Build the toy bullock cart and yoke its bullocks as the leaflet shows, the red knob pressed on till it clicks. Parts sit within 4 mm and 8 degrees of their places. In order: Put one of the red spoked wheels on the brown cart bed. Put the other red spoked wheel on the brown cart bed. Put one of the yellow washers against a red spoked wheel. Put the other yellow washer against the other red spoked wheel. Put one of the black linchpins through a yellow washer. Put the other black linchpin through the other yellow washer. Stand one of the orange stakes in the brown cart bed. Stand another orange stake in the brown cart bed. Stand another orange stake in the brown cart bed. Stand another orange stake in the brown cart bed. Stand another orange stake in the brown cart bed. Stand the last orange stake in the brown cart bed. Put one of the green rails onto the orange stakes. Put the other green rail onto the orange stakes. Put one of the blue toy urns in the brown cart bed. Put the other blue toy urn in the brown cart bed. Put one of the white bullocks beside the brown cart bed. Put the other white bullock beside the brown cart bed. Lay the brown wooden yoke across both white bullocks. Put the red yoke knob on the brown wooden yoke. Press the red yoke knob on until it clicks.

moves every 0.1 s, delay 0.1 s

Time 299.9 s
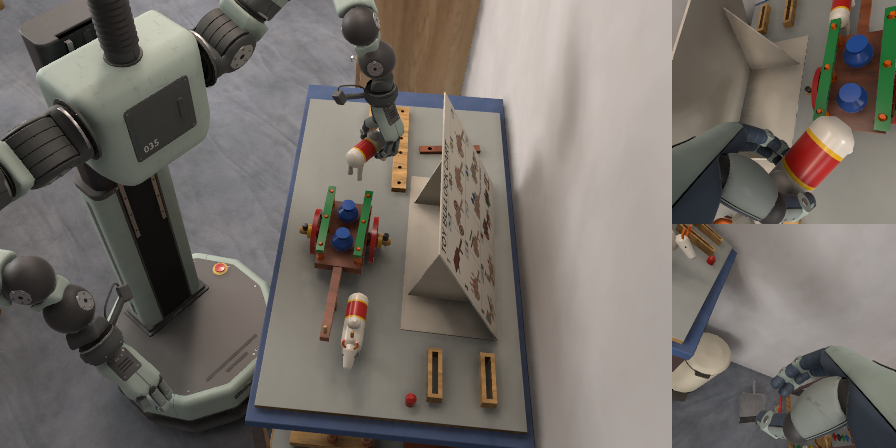C551 R432746359507600495579491440024t513521605i520557605m506558605r492534555e342689384 L523739493470591530437458565035t513485604i520437605m505437605r492464547e500652551

L492483484500520500500
L492489484500519500500
L492494484500519500500
L492498484499519500500
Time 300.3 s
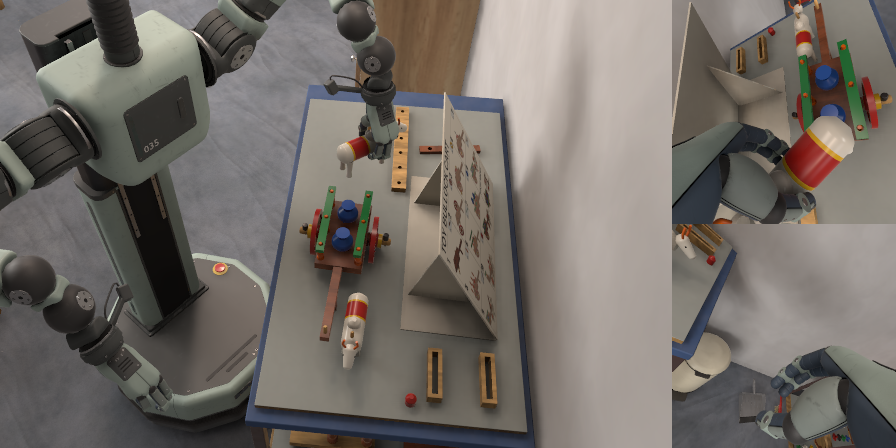C551 R432746359507600495579491440024t513521605i520557605m506558605r492534555e342689384 L521734486480591537458458580035t513485604i520437605m505437605r492464547e498649547

L492499485499520501500
L492499485499519500500e505500486
L492499485500519500500e505500485
L492499485500519500500
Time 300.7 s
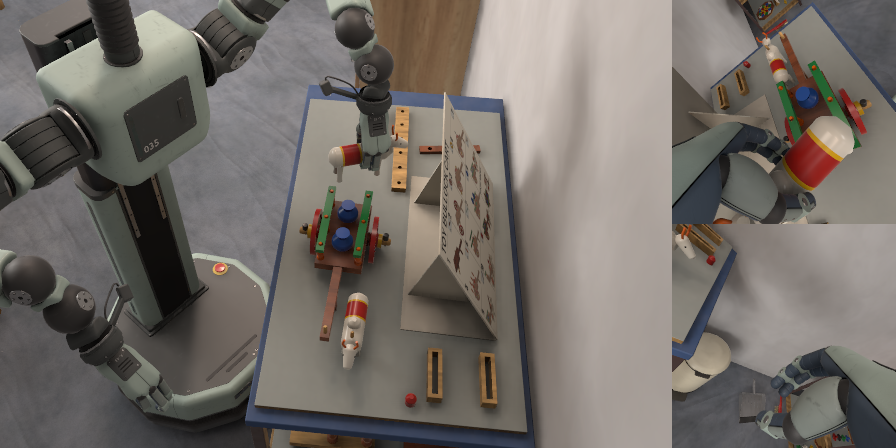C551 R432746359507600495579491440024t513521605i520557605m506558605r492534555e342689384 L518734479490591541482458589035t513485604i520437605m505437605r492464547e500648541

L492500485500520500500
L492499484499520500500
L492499485499519500500
L492499485499519500500
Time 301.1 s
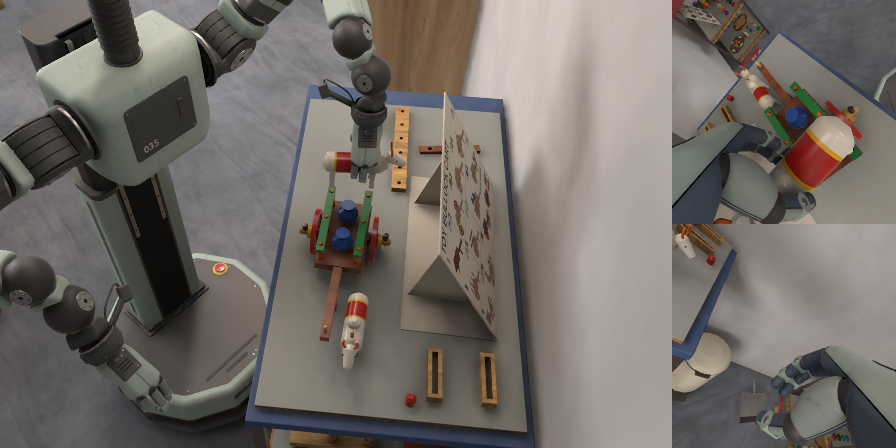C551 R432746358507600495579492440024t513521605i520557605m506558605r492534555e342689384 L515734472502591542508458591035t513485604i520437605m505437605r492464547e500647535

L492500485500519500500
L492499485500519500500
L492499485500519500500
L492499486499519500500t502489498
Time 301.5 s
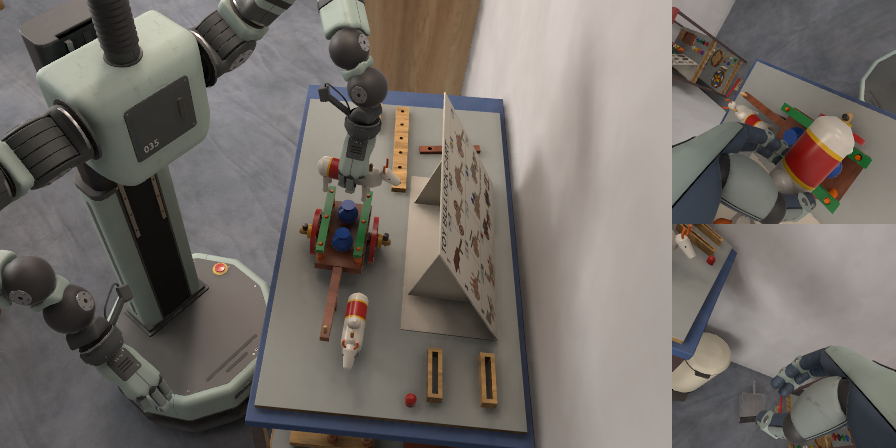C551 R432746358507600495579491440024t513521605i520557605m506558605r492534555e342689384 L512734466513591539532458585035t513485604i520437605m505437605r492464547e499646527

L492499486499520500500
L492499486499520500500
L492499486500519500500
L492499485500519500500
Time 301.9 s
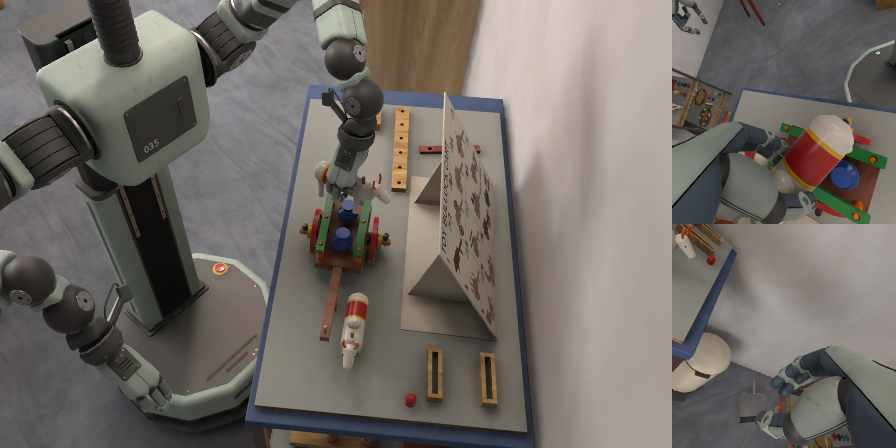C551 R432746358507600495579491440024t513521605i520557605m506558605r492534555e342689384 L509734459523591534555459573035t514485604i520437605m505437605r492464547e498645520

L493499485500519500500
L492500486500520501500
L492499487499520500500
L493499486499519500500
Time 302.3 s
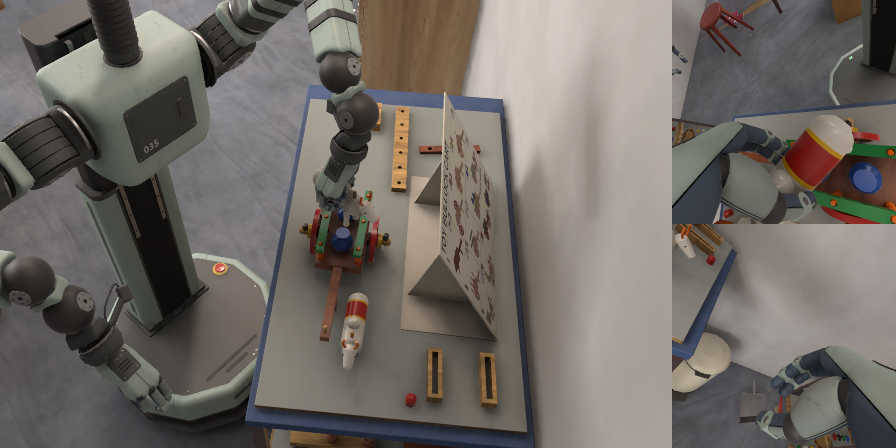C551 R432746358507600495579492440024t513521605i520557605m506558605r492534555e342689384 L506734452531591526574460554035t514485604i520437605m505437605r492464547e496645512

L493499486500519500500
L493499486500519500500
L493499486499519500500
L493500487499520500500e496504482
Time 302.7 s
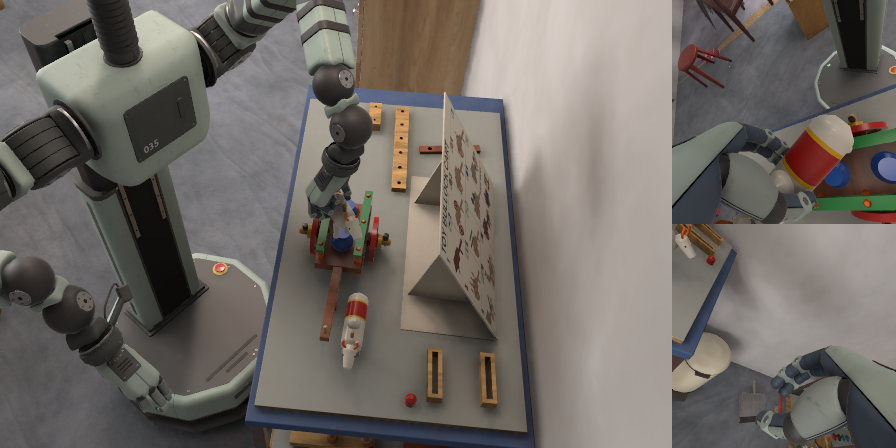C551 R432746358507600495579491440024t513521605i520557605m506558605r492534555e342690384 L503734446537592516586460532035t514485604i520437605m505437605r492464547e493645504

L493500487500520500500
L493499487500518500500
L493499488500517500500t499489498
L495499491499514500500
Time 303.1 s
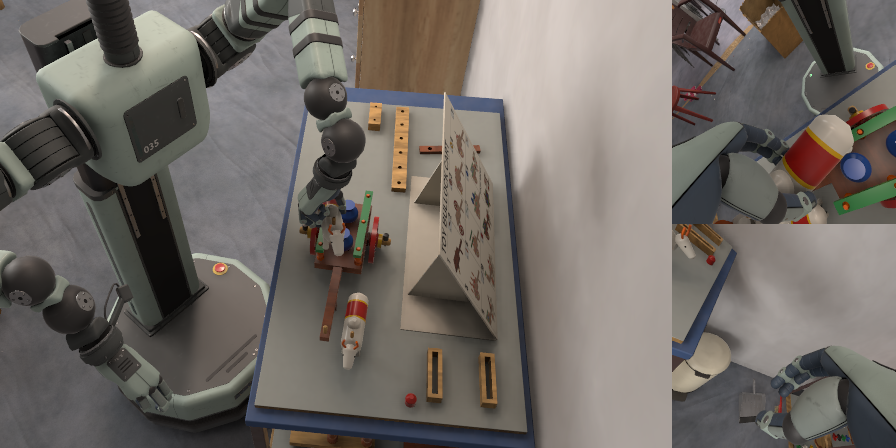C551 R432746358507600495579491440024t513521605i520557605m506558605r492534555e342689384 L501734439539592506591460508035t514485604i520437605m505437605r492464547e489646497

L496499494499510500500
L498499498500505500500
L499499501500502500500
hold
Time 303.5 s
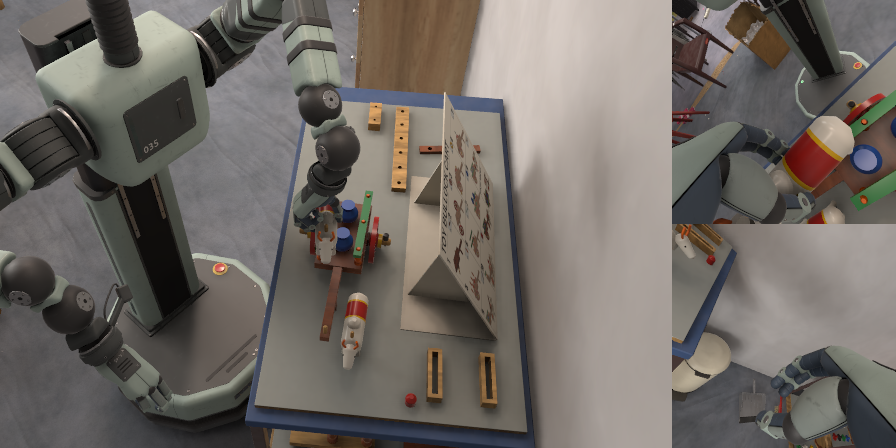C551 R432746358507600495579491440024t513521605i520557605m506558605r492534555e342689384 L499734437539592501592461499035t513485604i520437605m505437605r492464547e488646495

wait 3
L500499502
hold
hold
L500499502 B502498495
Lt501489498 B506494481
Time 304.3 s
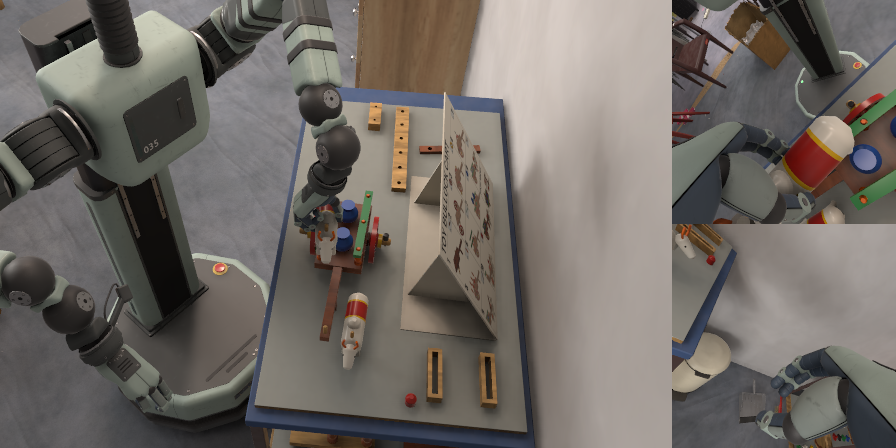C551 R432746358507600495579491440024t513521605i520557605m506558605r492534555e342689384 L500734437539592501592461499035t513485604i520437605m505437605r492464547e488646495

B511487463
B514483451
B515482450
B512486460
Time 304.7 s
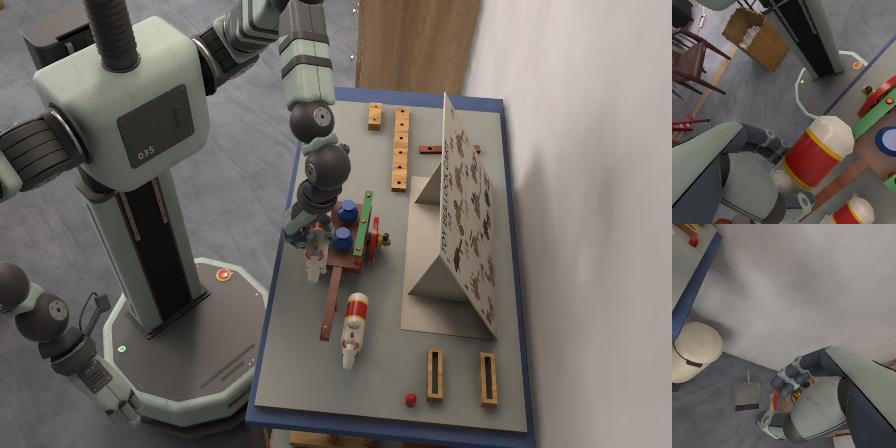C551 R416746349506600494572492432024t513521605i520557605m506558605r492534555e328689384 L492734420539592497591461489035t513485604i520437605m505437605r492464547e486646476

B506493478
hold
hold
hold
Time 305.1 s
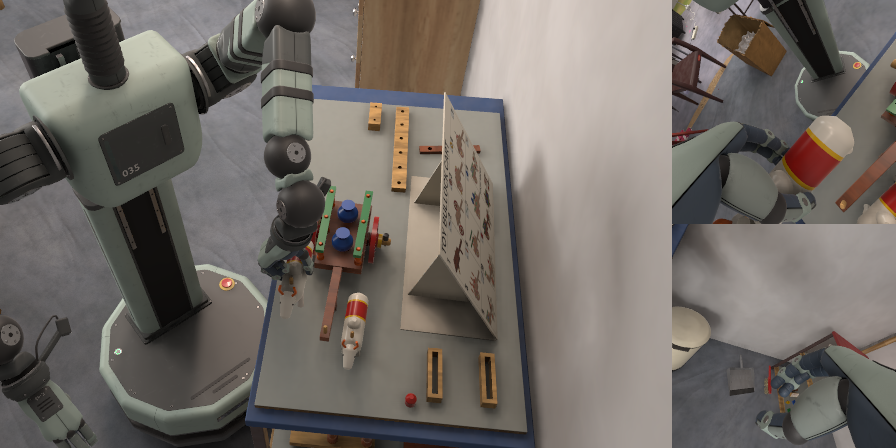C551 R407746345506600494568491428024t513521605i520557605m506558605r492534555e323689385 L487734411539592495590460484035t513485604i520437605m505437605r492464547e486646471

hold
hold
hold
hold
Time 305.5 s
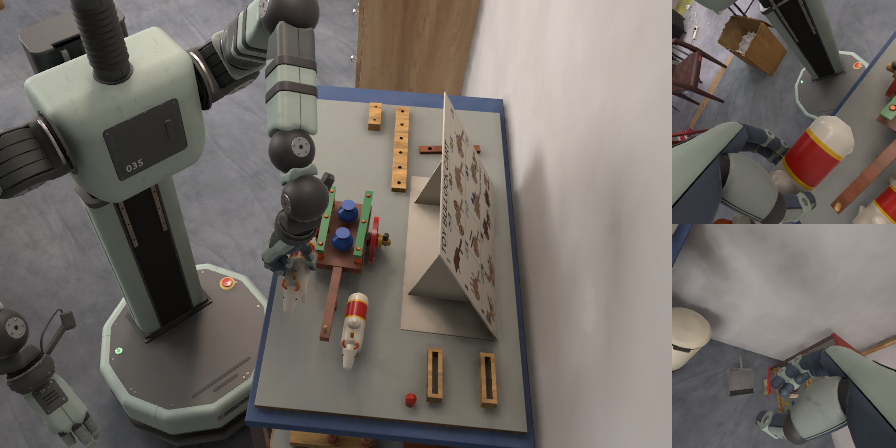C551 R408747344506600494569492428024t513521605i520557605m506558605r492534555e323689385 L487734411539592495591461484035t513485604i520437605m505437605r492464547e485646470

hold
hold
hold
L499510500
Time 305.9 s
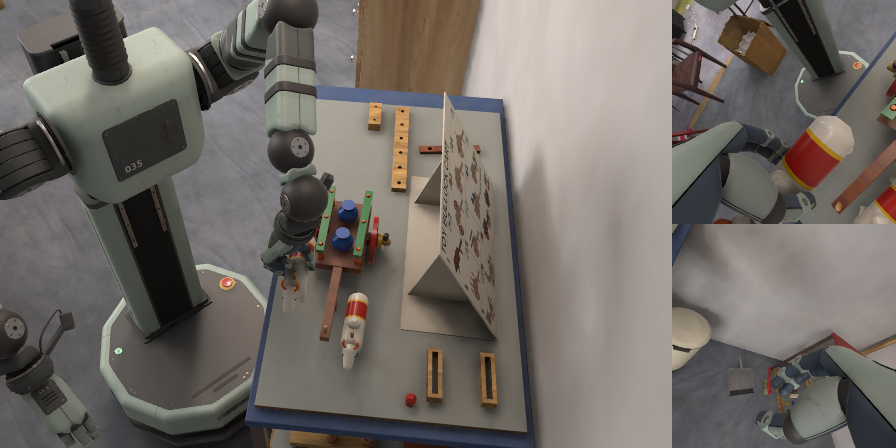C551 R408746345506600493569491428024t513521605i520557605m506558605r492534555e323689385 L488734412539592495591461484035t513485604i520437605m505437605r492464547e485646471

L499523500
L500536501
L501543502
L501548502
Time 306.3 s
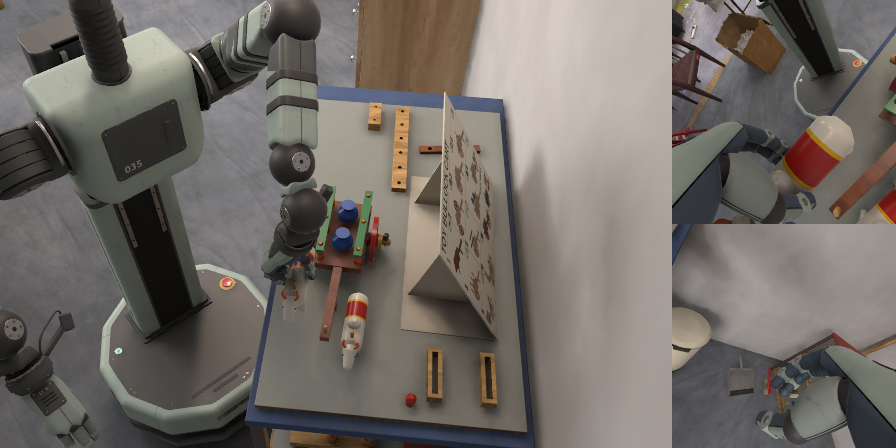C551 R407746345506600494568491428024t513521605i520557605m506558605r492534555e323689385 L487745411539592495591461484035t513485604i520437605m505437605r492464547e488652465

L500549501
L500548501
L500544501
L500535501e508525487
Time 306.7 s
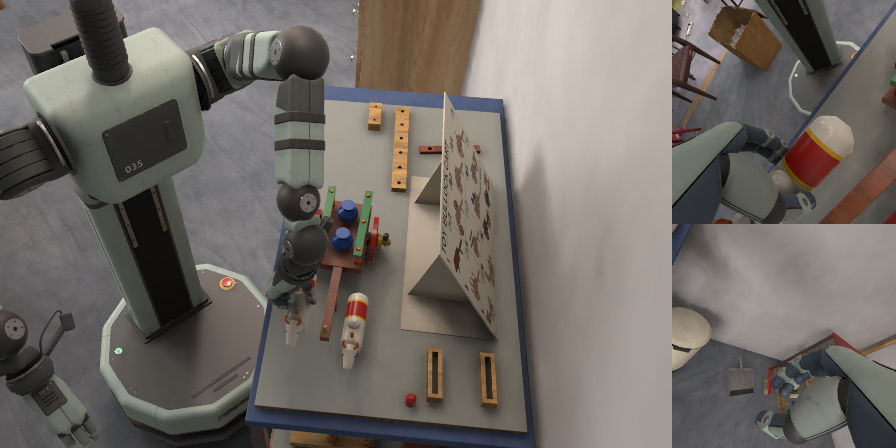C551 R408746345506600494569491428024t513521605i520557605m506558605r492534555e323689385 L488765411539592495591461484035t513485604i520437605m505437605r492464547e491663457

L500524501
L500512502
hold
Lt502489498
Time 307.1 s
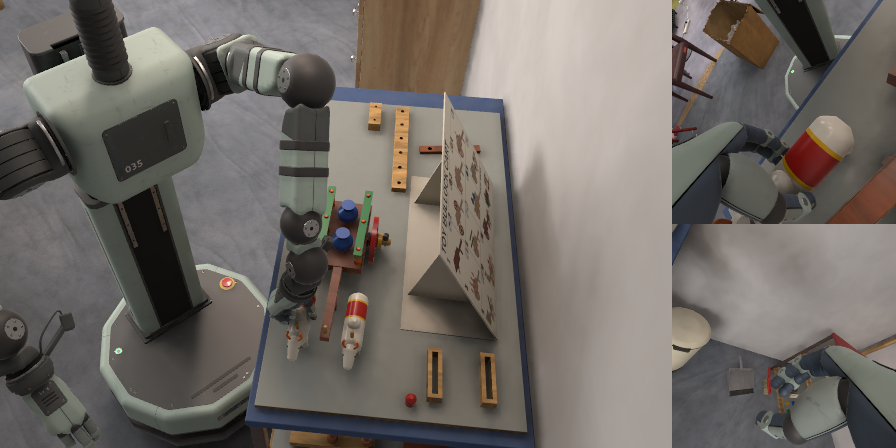C551 R408746345506600494569491428024t513521605i520557605m506558605r492534555e323689385 L488774411539592495591461484035t513485604i520437605m505437605r492464547e492668455

hold
L500499501
L501501502499500500500
L501502503498500500500
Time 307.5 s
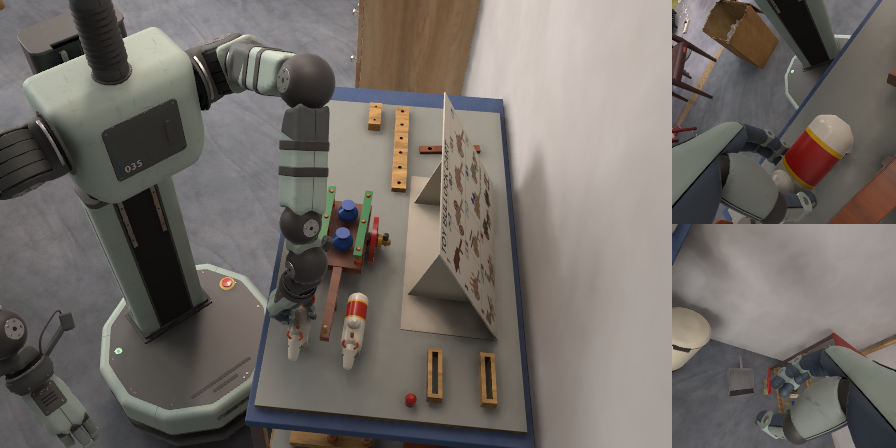C551 R408746345506600494569491428024t513521605i520557605m506558605r492534555e323689385 L487774411539592494591461484035t514485604i520437605m505437605r492464547e492668455

L501503504
L501503503
hold
hold
